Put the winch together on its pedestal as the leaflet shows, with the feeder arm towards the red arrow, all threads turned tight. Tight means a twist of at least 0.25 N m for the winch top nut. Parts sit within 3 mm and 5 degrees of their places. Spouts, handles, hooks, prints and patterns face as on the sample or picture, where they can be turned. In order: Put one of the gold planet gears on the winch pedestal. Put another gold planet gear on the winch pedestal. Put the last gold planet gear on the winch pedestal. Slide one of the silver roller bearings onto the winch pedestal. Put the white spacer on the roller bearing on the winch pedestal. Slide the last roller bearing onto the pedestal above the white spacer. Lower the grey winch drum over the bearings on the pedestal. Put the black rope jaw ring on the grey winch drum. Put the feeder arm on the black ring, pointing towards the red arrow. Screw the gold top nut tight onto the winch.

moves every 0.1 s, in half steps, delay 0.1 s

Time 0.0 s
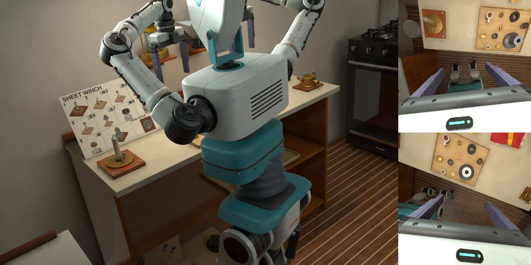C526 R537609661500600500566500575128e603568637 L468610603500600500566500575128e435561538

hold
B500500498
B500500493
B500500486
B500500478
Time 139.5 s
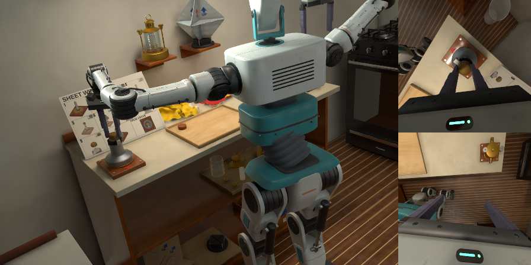C526 R624609695500600500591500541128e674568645 L396663607500600501401500511038e432605541

L503500500499516499500
L503500500500556500500
L503500500500590500500
L503500500500602500500
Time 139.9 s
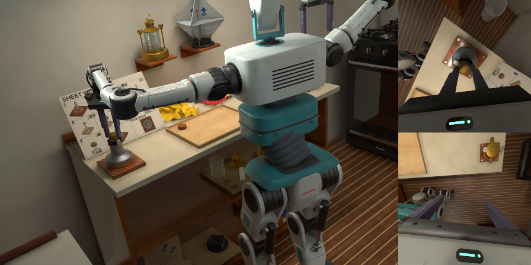C526 R624609695500600500591500541128e674568645 L396663607500600500404500529038e432606541

L503500500500602500500
L501500501500602500500
L501500501499604499500
L500500500499604499500
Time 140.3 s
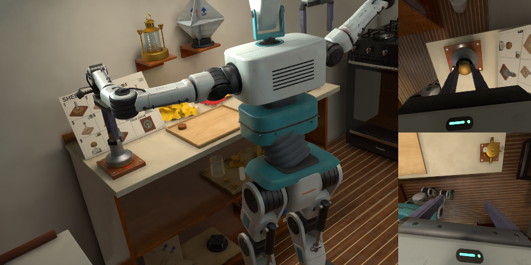C526 R624609695500600500591500541128e674568645 L397663607500600500451500587038e432606541

L500500500500602500500
L500500500500602500500
L501500501500602500500
L501500501500602500500
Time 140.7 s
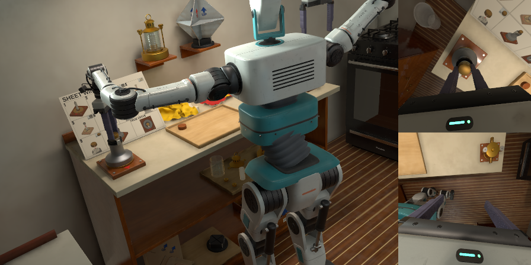C526 R624609694500600500591500541128e675568645 L397663607500600500535500594038e432606541

L501500501500602500500
L501500501500602500500
L501500501500604500500
L501500501500604500500
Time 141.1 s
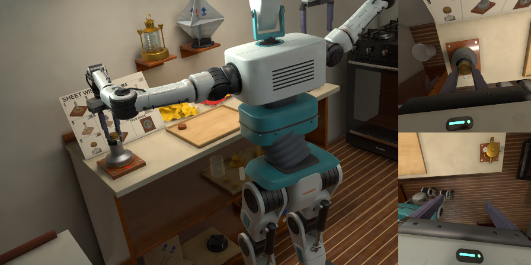C526 R624609694500600500591500541128e674568645 L396663606500600500590500543038e432606541

L501500501500602500500
L501500501500602500500
L501500501500602500500
L501500501500602500500
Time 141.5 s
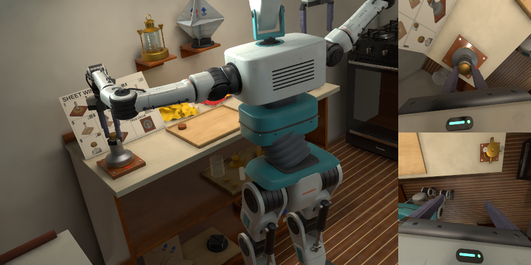C526 R624609694500600500591500541128e674568645 L396663606500600500594500467038e432606541

L501500501500602500500
L501500501500602500500
L501500501500602500500
L501500501500602500500
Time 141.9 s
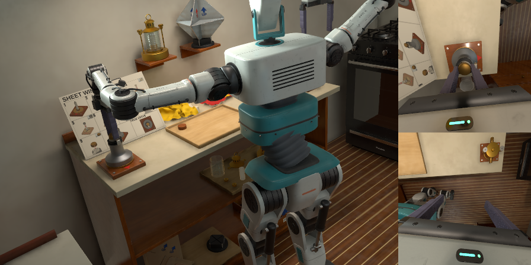C526 R624609694500600500591500541128e674568645 L396663607500600500545500411038e432606541

L503500500500594500500
L503500500500572500500
L503500500500548500500
L500500500500526500500
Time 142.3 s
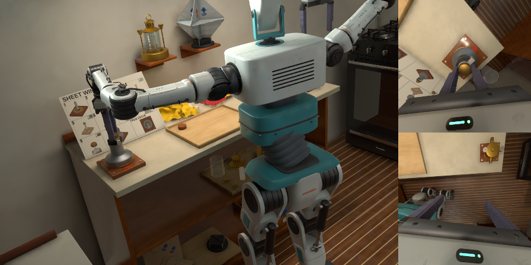C526 R624609695500600500591500541128e674568646 L397664607500600500488500401039e432605541

hold
hold
L500500500500504500513
hold
hold
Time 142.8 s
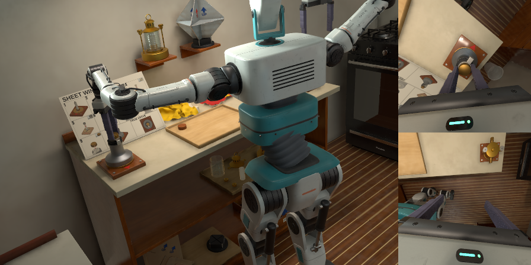C526 R624609694500600500591500541128e675568645 L397664607500600500481500402039e432606541

hold
hold
hold
L500492500
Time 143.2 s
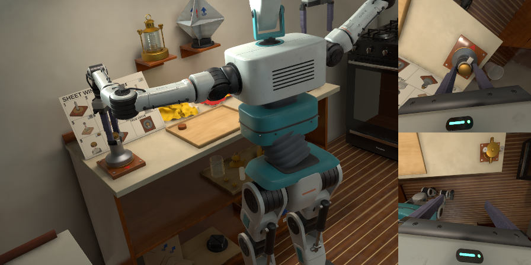C526 R624609695500600500591500541128e674568645 L397664607500600500480500402052e432606541

L500474500
L504456496
L513442482
L524440468e517458467
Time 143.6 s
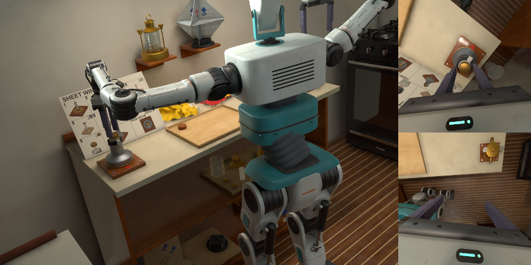C526 R624609695500600500591500541128e674568645 L397657606500600500480500402052e432604540

L539460451e537428442
L543480444
L537490453
L524496471
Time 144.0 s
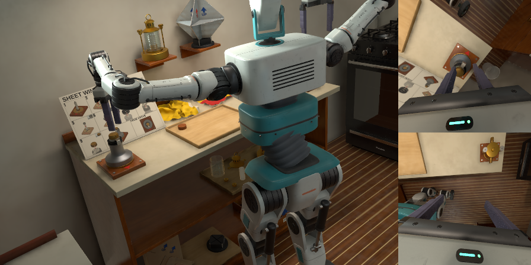C526 R624609694500600500591500541128e674568645 L405649595499600500480500402052e441590528

L511500485
hold
L500500500
hold
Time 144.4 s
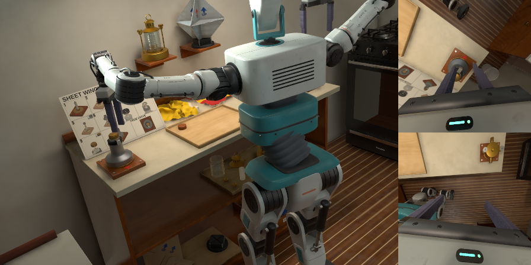C526 R624609694500600500591500541128e674568645 L407649593500600500480500402052e442588526

hold
hold
hold
hold
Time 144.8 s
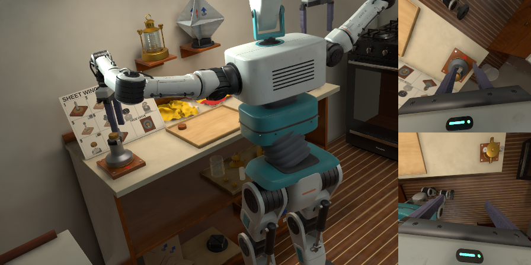C526 R624609695500600500591500541128e674568645 L407649593500600500480500402052e442589527

hold
hold
hold
hold
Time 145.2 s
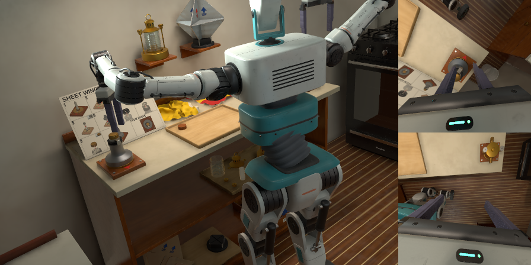C526 R624609695500600500591500541128e674568645 L407649593500600500480500402052e442589527

done
